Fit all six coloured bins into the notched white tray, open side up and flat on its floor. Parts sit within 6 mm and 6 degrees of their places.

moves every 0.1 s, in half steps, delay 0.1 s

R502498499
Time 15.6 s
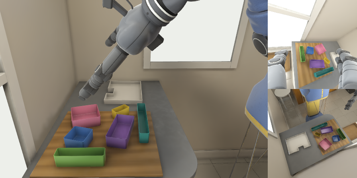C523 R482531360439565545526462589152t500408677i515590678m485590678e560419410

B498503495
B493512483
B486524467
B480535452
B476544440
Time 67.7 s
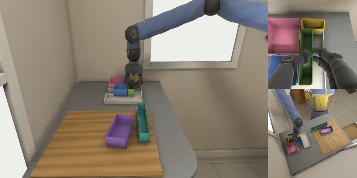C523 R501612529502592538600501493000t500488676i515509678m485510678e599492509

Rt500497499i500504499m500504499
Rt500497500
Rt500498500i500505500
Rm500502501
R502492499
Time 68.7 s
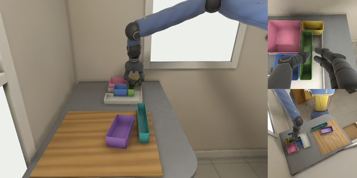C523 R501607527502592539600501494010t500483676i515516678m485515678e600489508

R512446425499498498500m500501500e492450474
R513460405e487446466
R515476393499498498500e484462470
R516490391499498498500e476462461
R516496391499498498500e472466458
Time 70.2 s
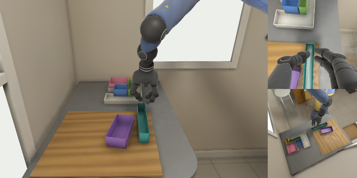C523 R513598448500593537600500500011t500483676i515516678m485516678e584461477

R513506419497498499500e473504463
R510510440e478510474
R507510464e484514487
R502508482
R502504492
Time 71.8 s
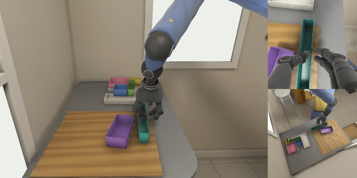C523 R515610431500593536600500502011t500483676i515516678m485516678e574466466

hold
hold
R501498497
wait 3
Rt500504500i500495500m500495500
hold
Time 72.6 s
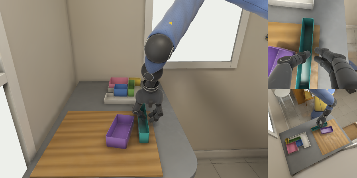C523 R515611431500593536600500502011t500483676i515516678m485516678e574467467

Ri500495500m500495500
Rt500504500i500495500m500495500
Rt500504500i500495500m500495500
Rt500502499i500498499m500498499
Rt500509495i500493496m500494496
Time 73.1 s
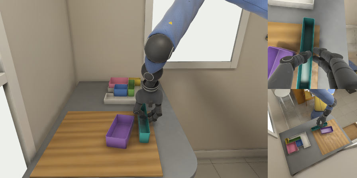C523 R515611431499593536600500502000t500487677i515510679m485509678e574467467

Rt500516492i500488494m500489494
R501494497t500517491i500487494m500487494
R501488497
R500476500t500516492i500487494
R501462504
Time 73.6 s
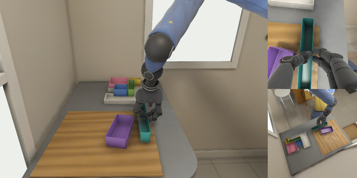C523 R515610431500593536600500502000t500489675i515509677m485509677e574467467

R499448517e522470507
R500436539e536460517
R499438563
R496452587
R496474602502502499500
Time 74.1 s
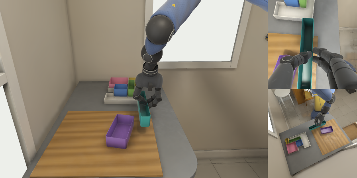C523 R515596442499593536600500502000t500489675i515509677m485509677e582458471

R495488607
R495496604e535506549
R496496606e537506548
R498496605501502502500e536510546
R498496608e533514545
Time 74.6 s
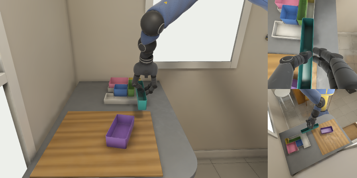C523 R514594471501593536600499501000t500489675i515509677m485509677e593458485

R496496606e531514542
R496496606e528516539
R498498605e527524540
R497498603e528544553
R499500595503502501500e523546549
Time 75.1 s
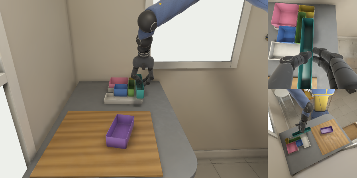C523 R512594500501593536600499500000t500489675i515509677m485509677e602461496

R500504582
R497502557
R498504533
R500502514501500502500
hold
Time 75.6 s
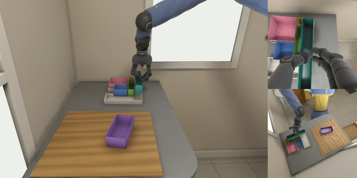C523 R512596517501593536600499499000t500489675i515509677m485509677e607468504

hold
R501496497
hold
R501500497
R502504499500504500500
R503510501
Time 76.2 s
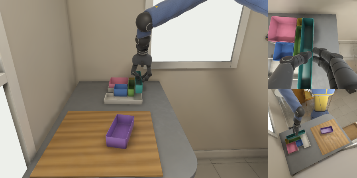C523 R512596518501593536600500499000t500489675i515509677m485509677e607468504

R502520499
R499528498
R497532499
R497534499e490550517
R500532500e495554521
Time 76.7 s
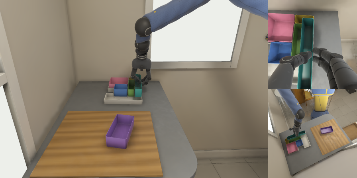C523 R511603518502593536600499497000t500489675i515509677m485509677e605472505

R502532499
R502526496501500502500
R503516493
R502506496
R501500497
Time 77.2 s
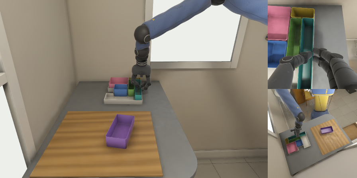C523 R511612518501593536600500497000t500489675i515509677m485509677e604480508

hold
hold
hold
Rt500508496i500493497m500494497
Rt500501500i500499500m500499500
Rt500499500i500502500m500501500
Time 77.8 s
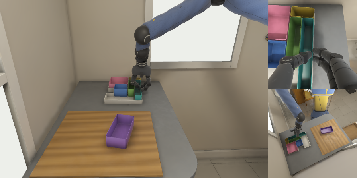C523 R511612518501593536600500497000t500488675i515509677m485509677e604481508

Rt500498500i500503500m500503500
Rt500497500i500503500m500503500
Ri500502500
Rt500499500
Ri500503500m500502500
R501494497t500499500m500503500
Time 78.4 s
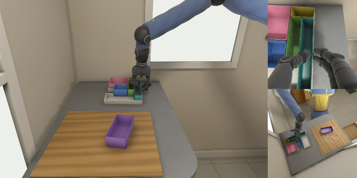C523 R511612518501593536600500497005t500485676i515512678m485513677e604481508

R501490497i500503500
R502478496t500498501
R501464494
R498448479496502501500
R495440457491502501500
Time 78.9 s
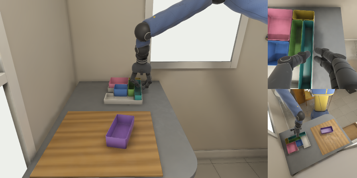C523 R511607518501593536600500497010t500483677i515516678m485515678e605479508

R492444433487502502500m500501501
R490462413484504501500e494488492
R488482400479504502500e488500493
R485492395478504503500e488510496
R485498392478504503500e487518499
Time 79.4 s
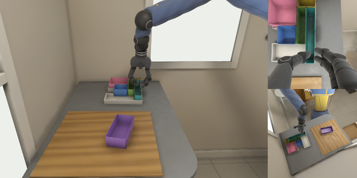C523 R508597497500597522600502494011t500482677i515516678m485517678e606473507

R488498392478504503500e487520499
R488498392478504503500e489522502
R487498391477504501500e486524500
R485496392475504502500
R485498392477504501500
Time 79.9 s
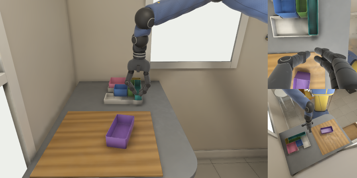C523 R505597469498600504599503490011t500482677i515516678m485517678e603476506

R486498394478504503500
R486500394478504503500e484532501
R488500395475504502500e484534501
R487498391475504502500e481540501
R486500394477504501500e480540499
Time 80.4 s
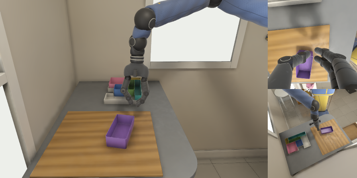C523 R501597441496599484599502486011t500482677i515516678m485517678e599483505

R486500394477504501500
R488504402479504502500
R491508422482504502500
R494510441487502502500
R497510466491500501500
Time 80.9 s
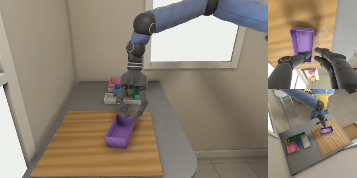C523 R498599416494594468598500482011t500482677i515516678m485517678e593492504

R499510481
R500504493
R501500497498502501500
hold
hold
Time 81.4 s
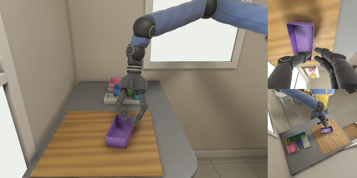C523 R497601413494593465598500482011t500482677i515516678m485517678e592496504

R501506497
R501516497500502500500
R502524499
R502528499e494516499
R501530497
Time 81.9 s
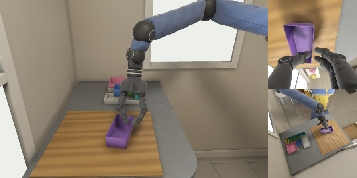C523 R497605413493593464598500481011t500482677i515516678m485517678e592498504

R502528496
R502522499
R502512499
R501504497
hold
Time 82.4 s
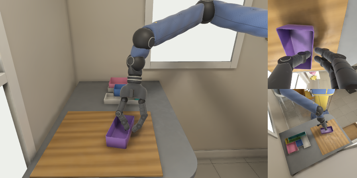C523 R497611413493593464598500481011t500482677i515516678m485517678e591502504

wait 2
Rt500505500i500496501m500494500
hold
Rt500505500i500496501m500494500
Rt500501500i500494500m500494500
R502494499t500502499i500497499m500497499
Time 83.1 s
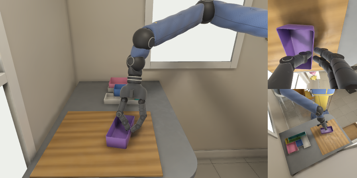C523 R497611413493593464598500481002t500487677i515512679m485511679e591502504

R502488499t500511495i500492496m500491496
R502476499t500521490i500487493m500486493
R500462500500502500500t500525487i500483491m500483491
R497446514500510500500
R493432533502520499500i500482492m500482491
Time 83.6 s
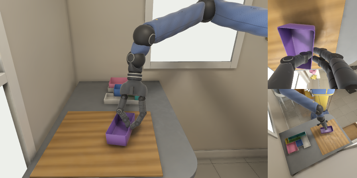C523 R497607413493593464598500480000t500489676i515509677m485509678e592500505

R490436553502528499500e534474523
R486458562500534500500e537486526
R488482568500536500500
R486492569500538500500
R486496569502540499500
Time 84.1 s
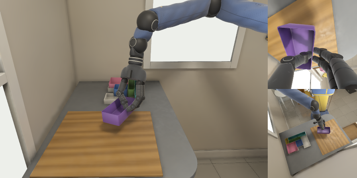C523 R494595427484593467590500456000t500489676i515509678m485508678e601495511

R486498569502540499500
R485496568501538502500
R486496569501538502500
R486498569501538502500e523506516
R485498568502538499500
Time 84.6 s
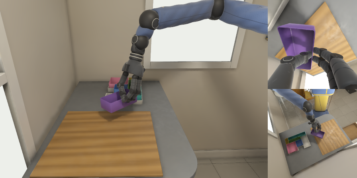C523 R490594447474593475568499427000t500489676i515509678m485508678e609498517

R485496568502538499500
R486498565503540501500
R487498567501540502500
R485496568501538502500
R485496570503538501500
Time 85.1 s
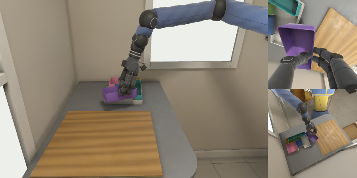C523 R485595466467593486538499408000t500489676i515509678m485508678e613499520

R485498568502538499500
R487500559502536499500e497506499
R488502551503530501500e496500498
R491502537503522501500
R496504522501514502500
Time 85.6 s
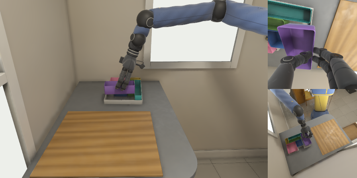C523 R481595484465594497507499400000t500489676i515509678m485508678e614500521

R498504511501508502500
hold
hold
hold
R501502497504500499500
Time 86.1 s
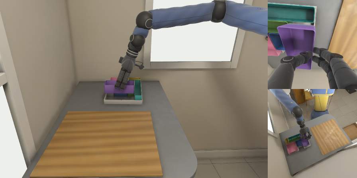C523 R480597487464593500500499400000t500489676i515509678m485508678e614501521

R502508499507498500500
R501516497
R503522498503500501500
R504528499
R506532501
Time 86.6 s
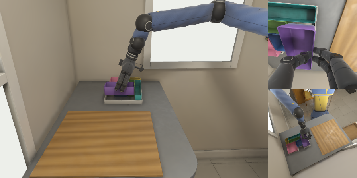C523 R480600488464593502500503400000t500489676i515509678m485508678e613502521

R503534501
R501534497
R499528496
R501522497
R499512498
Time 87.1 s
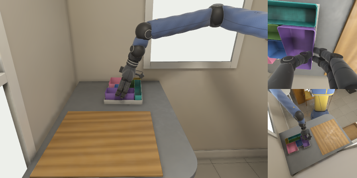C523 R481610488464593502500503400000t500489676i515509678m485508678e612508521

R501504497
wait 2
Rt500518491i500487494m500486494
Rt500506497i500496498m500495498
Rt500499500i500501500m500501500
Rt500498500i500502500m500502500
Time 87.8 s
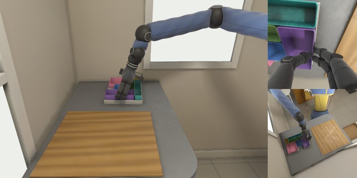C523 R481612488464593503500503400000t500488676i515509677m485509678e612509521

R501498497t500497500i500503500m500503500
Rt500496500i500504500m500504500
hold
Ri500503500m500504500
R502494499
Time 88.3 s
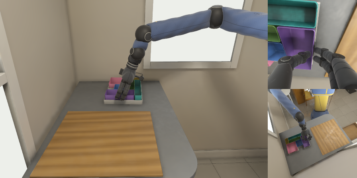C523 R480612488464593503500503400008t500484676i515514678m485514678e612509521

R502484499e499492498
R501472497i500501500
R499458496t500499500
R501456497
R501468497
